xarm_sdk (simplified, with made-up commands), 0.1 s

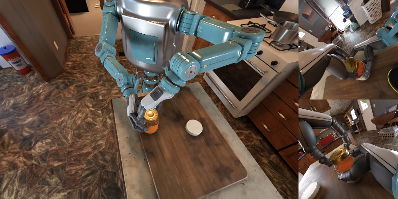R 562 280 74, 1 94 -34, 100 -1 0, 63, tips 15 8 124, 21 86 125, 4 86 125. L 560 280 126, 0 0 -100, -89 46 0, 52, tips 18 -14 125, 20 -81 126, 4 -81 125. Camera 818 404 576, -55 -28 -79, -48 88 2
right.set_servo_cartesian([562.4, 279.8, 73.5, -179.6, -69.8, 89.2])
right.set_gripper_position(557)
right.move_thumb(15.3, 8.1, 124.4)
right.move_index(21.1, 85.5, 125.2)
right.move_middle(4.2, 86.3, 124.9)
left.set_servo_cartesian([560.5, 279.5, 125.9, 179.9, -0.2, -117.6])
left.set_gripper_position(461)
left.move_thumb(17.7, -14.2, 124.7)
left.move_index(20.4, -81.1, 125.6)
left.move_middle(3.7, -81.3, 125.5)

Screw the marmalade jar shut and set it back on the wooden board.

right.set_servo_cartesian([561.8, 280.2, 73.5, -179.6, -69.8, 89.7])
right.set_gripper_position(428)
right.move_thumb(17.9, 46.5, 116.4)
right.move_index(19.6, 58.6, 121.3)
right.move_middle(3.8, 73.9, 123.0)
left.set_servo_cartesian([560.7, 280.8, 124.8, 179.9, -0.2, -130.2])
left.set_gripper_position(328)
left.move_thumb(14.5, -51.2, 113.7)
left.move_index(20.2, -56.4, 120.7)
left.move_middle(4.1, -67.4, 122.6)
